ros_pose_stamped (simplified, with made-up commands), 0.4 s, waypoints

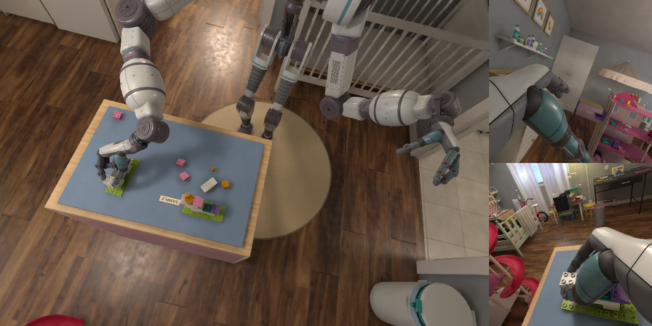R 929 -295 102, 70 8 -71, 12 -99 0, 13, tips 22 34 153, 23 80 155, 9 55 79. L 470 638 323, 79 -43 -43, -60 -69 -41, 119, tips 21 13 152, 30 -130 154, 6 -130 154. Base. Camera 1041 196 1022, -40 -8 -91, -43 90 11
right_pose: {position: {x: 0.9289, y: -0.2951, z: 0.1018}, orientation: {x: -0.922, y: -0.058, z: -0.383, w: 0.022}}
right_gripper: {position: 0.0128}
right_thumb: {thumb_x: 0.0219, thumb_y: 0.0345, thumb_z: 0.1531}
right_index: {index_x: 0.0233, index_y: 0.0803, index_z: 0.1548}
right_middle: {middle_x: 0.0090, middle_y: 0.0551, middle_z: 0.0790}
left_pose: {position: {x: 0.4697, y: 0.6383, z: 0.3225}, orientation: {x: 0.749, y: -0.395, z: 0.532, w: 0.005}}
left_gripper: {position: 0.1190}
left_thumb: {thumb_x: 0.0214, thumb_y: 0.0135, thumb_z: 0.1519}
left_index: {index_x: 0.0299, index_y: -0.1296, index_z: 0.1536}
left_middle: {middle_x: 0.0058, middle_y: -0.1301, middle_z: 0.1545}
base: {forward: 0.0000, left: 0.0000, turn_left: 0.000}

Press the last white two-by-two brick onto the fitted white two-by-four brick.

right_pose: {position: {x: 0.9294, y: -0.2946, z: 0.0896}, orientation: {x: -0.922, y: -0.064, z: -0.382, w: 0.024}}
right_gripper: {position: 0.0000}
right_thumb: {thumb_x: 0.0249, thumb_y: 0.0655, thumb_z: 0.1431}
right_index: {index_x: 0.0282, index_y: 0.0507, index_z: 0.1439}
right_middle: {middle_x: 0.0090, middle_y: 0.0551, middle_z: 0.0798}
left_pose: {position: {x: 0.4699, y: 0.6387, z: 0.3217}, orientation: {x: 0.749, y: -0.395, z: 0.532, w: 0.005}}
base: {forward: 0.0000, left: 0.0004, turn_left: 0.000}
